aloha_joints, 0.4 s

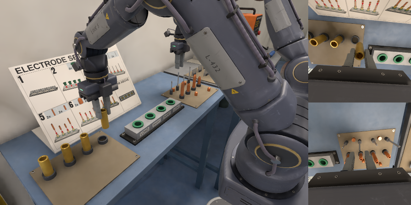R joints -10 38 -7 77 -17 67 11, 549 -206 142, 0 0 -100, 0 -100 0, 26. L joints 8 34 4 84 -25 63 7, 526 288 114, 0 0 -100, 0 -100 0, 25. Torso joints 528. Base. Camera 73 574 448, 55 -67 -50, -77 -64 0
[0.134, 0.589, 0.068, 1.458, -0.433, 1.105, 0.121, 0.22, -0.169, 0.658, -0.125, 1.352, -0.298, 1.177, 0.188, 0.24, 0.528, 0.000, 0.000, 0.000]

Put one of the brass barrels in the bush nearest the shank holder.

[-0.020, 0.566, 0.119, 1.529, -0.453, 1.139, 0.334, 0.10, -0.169, 0.659, -0.125, 1.352, -0.298, 1.177, 0.188, 0.24, 0.528, 0.000, 0.000, 0.000]
